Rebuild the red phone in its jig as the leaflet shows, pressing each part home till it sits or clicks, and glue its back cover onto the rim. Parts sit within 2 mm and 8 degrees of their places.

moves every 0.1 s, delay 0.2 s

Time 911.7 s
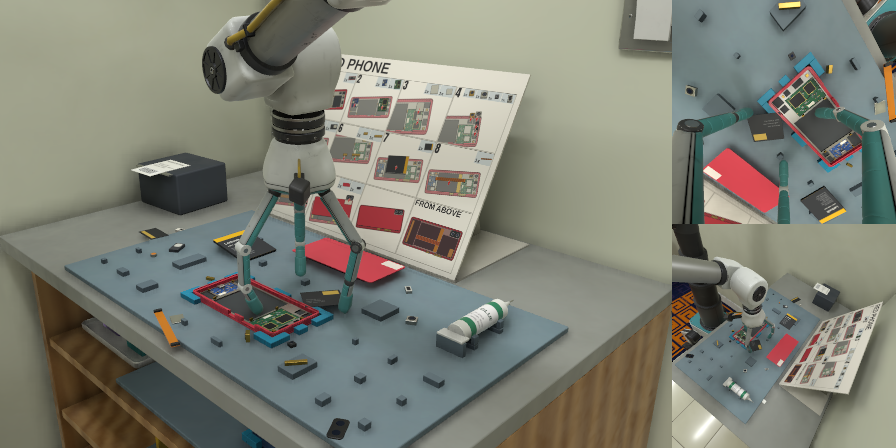C520 R491597445499600509411495545106t500440700i551530699m449529700e516480361

R499503502501499503500
Rt500505500
hold
R498501502501500498500i498500500e500499506
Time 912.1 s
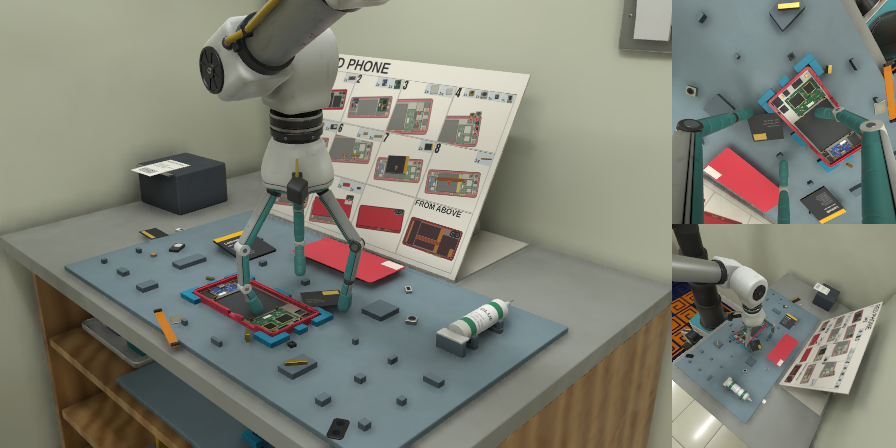C520 R491597445498600509411495545106t500440700i551530700m449529700e516480361

R497500502501500496500
hold
hold
R498502502501499500500
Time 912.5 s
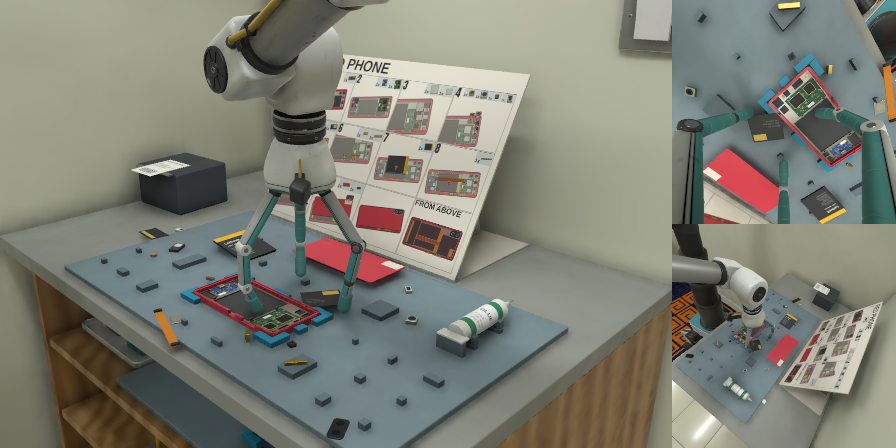C520 R491597445498600508411495545106t500441700i551530699m449529700e516480361

R499503502501499502500
hold
Ri499499501
R498501502501499498500
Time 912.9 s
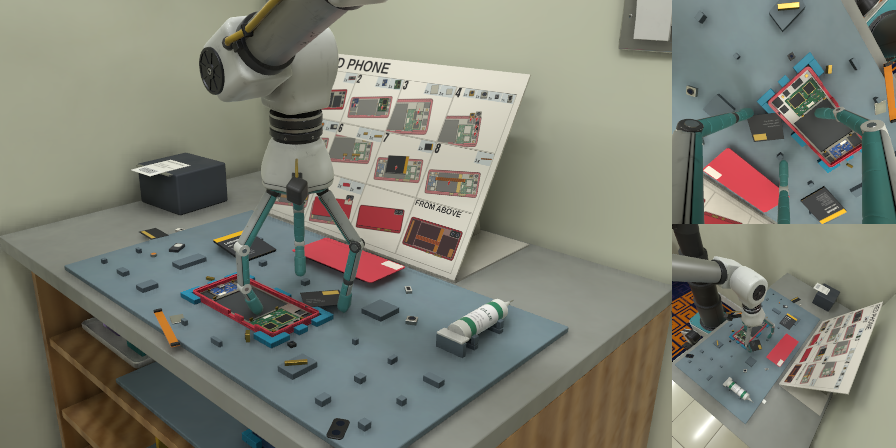C520 R491597445499600509411495545105t500441700i551530699m449529700e516479361

R497500502501499496500
hold
R497501502
R498502502501499500500i498499500
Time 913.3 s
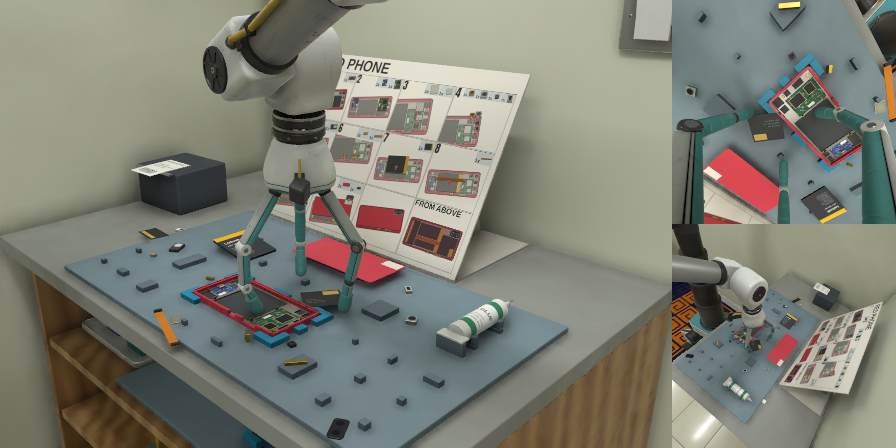C520 R491597445498600509411495545106t500441700i551530700m449529700e516479361

R499503502501499502500
R499503502501499503500
R499502502501499501500
R498501502501499498500
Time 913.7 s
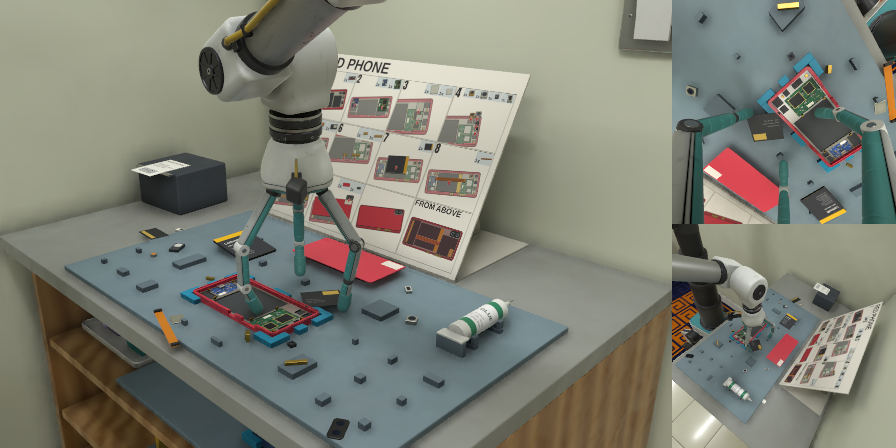C520 R491597445499600509411495545105t500441700i551530699m449529700e516480361

R497500502501499496500
Ri499499501
hold
R498502502501499500500i500499501
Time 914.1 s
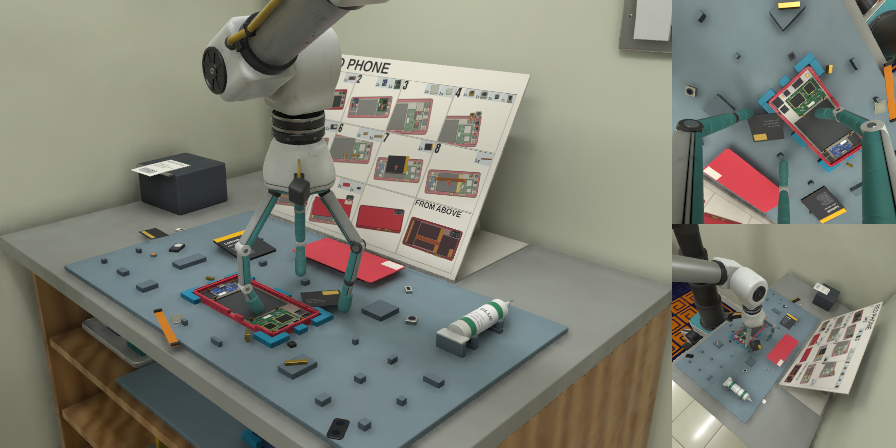C520 R491597445499600509411495545105t500441700i550530699m449529700e516480361

R499503502500499502500
hold
Rt500505500
R498501502501499498500
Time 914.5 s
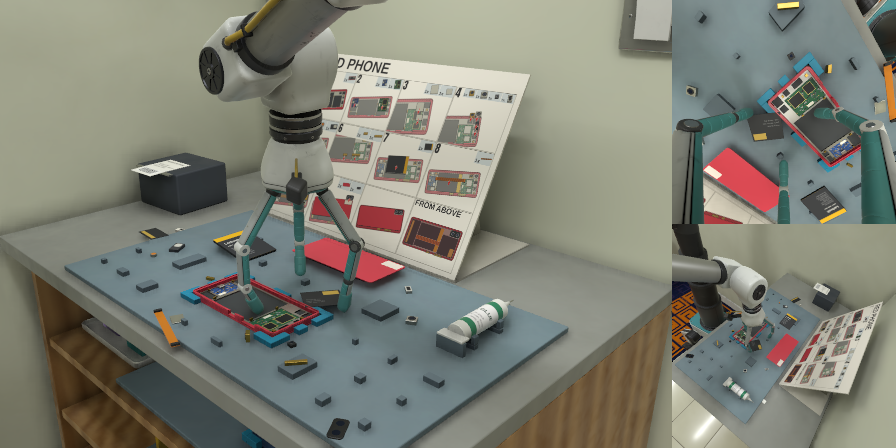C520 R491597445499600509411495545105t500440700i550529700m449529700e516480361

R497500502502499496500
Ri500499500
hold
R498502502501499500500
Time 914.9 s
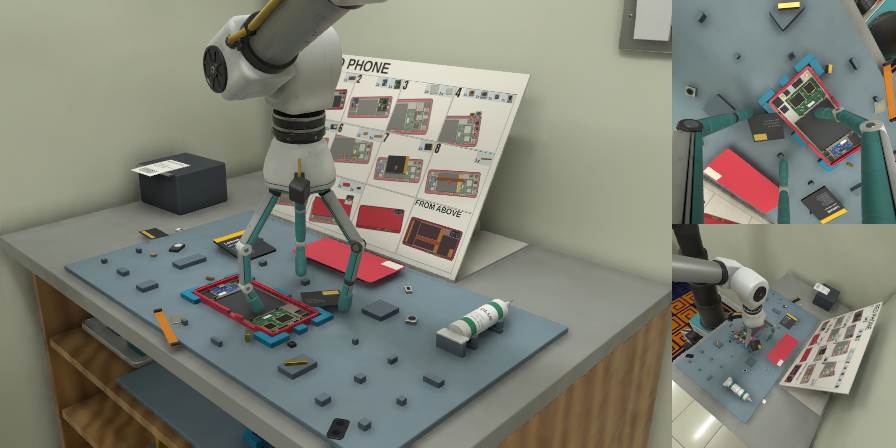C520 R491597445498600508411495545105t500441699i551530700m449529700e516480362

R499503502500499502500
Ri501500500
Rt500506500
R498502502501499500500
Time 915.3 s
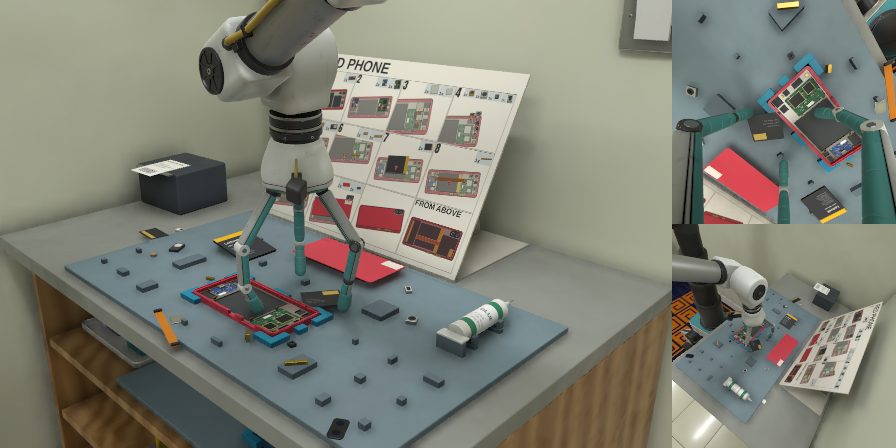C520 R491597445499600509411495545105t500440699i551529699m449529700e516480361

hold
hold
Ri501500501
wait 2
R498501500
R498501498
R498500496
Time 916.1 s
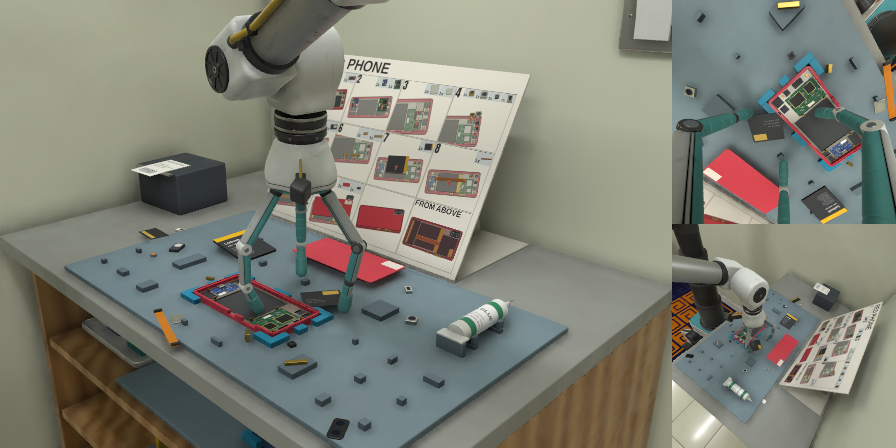C520 R491597445497600508411494546105t500441699i551530699m449529700e516480361

R498500495t500504500
R498498496501499498500
R498496497500499497500
R497494498500499496500t500500501
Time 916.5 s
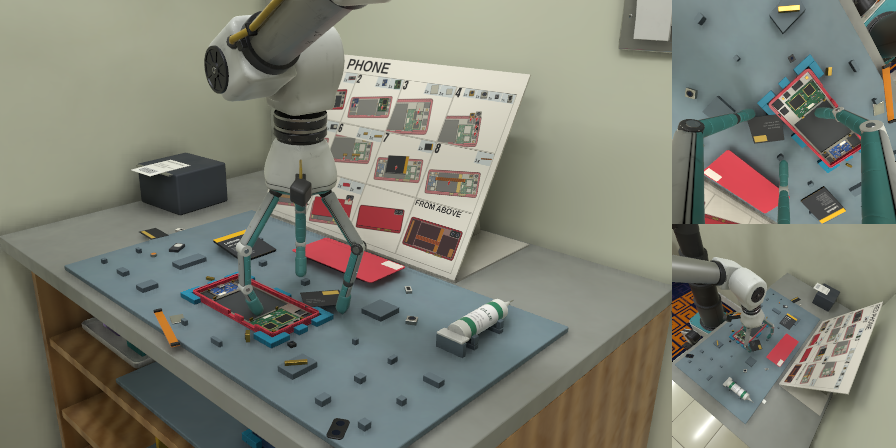C520 R491597444497600509411493545104t500444699i551530700m449529700e516479360

R497493499500500495500t500498501i499500500
Rt500496500
hold
hold
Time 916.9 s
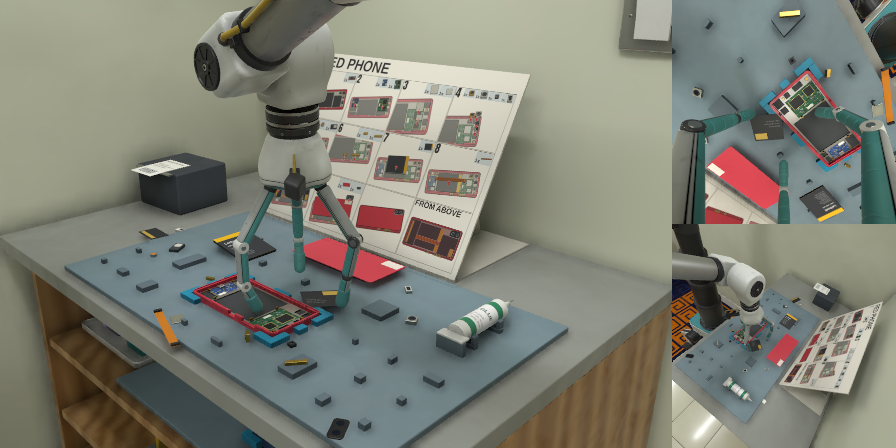C520 R491595443502600509410497544104t500443700i552530700m449529700e516479359

hold
R495500503500504500500
R492500507500509500500
R489500510500512500500
R489501511500514500500
